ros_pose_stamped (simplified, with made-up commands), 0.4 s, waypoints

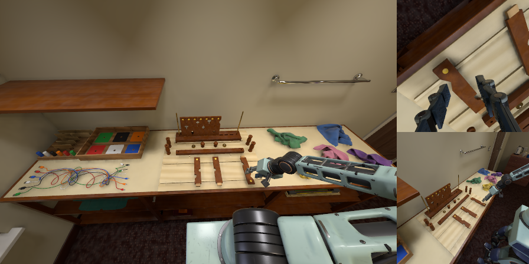R 354 -194 115, 33 13 -93, 32 91 24, 48. Base. Camera 2 132 813, 71 -3 -70, -4 -100 0
pose: {position: {x: 0.3539, y: -0.1935, z: 0.1154}, orientation: {x: 0.183, y: 0.966, z: 0.097, w: 0.154}}
gripper: {position: 0.0482}
base: {forward: 0.0000, left: 0.0000, turn_left: 0.000}

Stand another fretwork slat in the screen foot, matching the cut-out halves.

pose: {position: {x: 0.3222, y: -0.2055, z: 0.0688}, orientation: {x: 0.000, y: 0.994, z: 0.001, w: 0.113}}
base: {forward: 0.0000, left: -0.0001, turn_left: 0.000}
